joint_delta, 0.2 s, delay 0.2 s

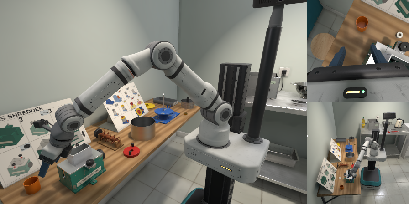R joints 23 43 82 151 -30 48, 701 -338 142, 31 -40 -86, -77 -64 2, 64. Torso joints 485. Base. Camera 801 279 542, -69 -65 -31, -68 73 -2

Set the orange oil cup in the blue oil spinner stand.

R530644262549366528500 B500500500
